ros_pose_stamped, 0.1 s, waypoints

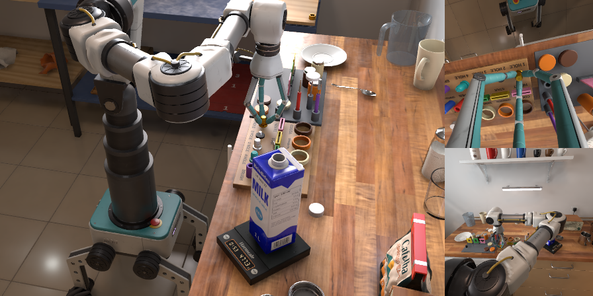R 455 -104 948, 0 0 -100, 67 75 0, 12, tips 0 -12 199, 11 7 199, -11 7 199. Base. Camera 582 -1231 1770, -16 76 -63, 98 21 0
pose: {position: {x: 0.4553, y: -0.1041, z: 0.9477}, orientation: {x: 0.357, y: 0.934, z: -0.002, w: 0.000}}
gripper: {position: 0.0122}
thumb: {thumb_x: 0.0000, thumb_y: -0.0120, thumb_z: 0.1986}
index: {index_x: 0.0111, index_y: 0.0065, index_z: 0.1991}
middle: {middle_x: -0.0106, middle_y: 0.0070, middle_z: 0.1992}
base: {forward: 0.0000, left: 0.0000, turn_left: 0.000}

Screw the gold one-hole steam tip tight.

pose: {position: {x: 0.4559, y: -0.1035, z: 0.9484}, orientation: {x: 0.793, y: 0.609, z: 0.001, w: 0.001}}
gripper: {position: 0.0007}
thumb: {thumb_x: 0.0000, thumb_y: 0.0035, thumb_z: 0.1924}
index: {index_x: -0.0098, index_y: -0.0046, index_z: 0.1896}
middle: {middle_x: 0.0096, middle_y: -0.0058, middle_z: 0.1898}
base: {forward: 0.0000, left: 0.0004, turn_left: 0.000}
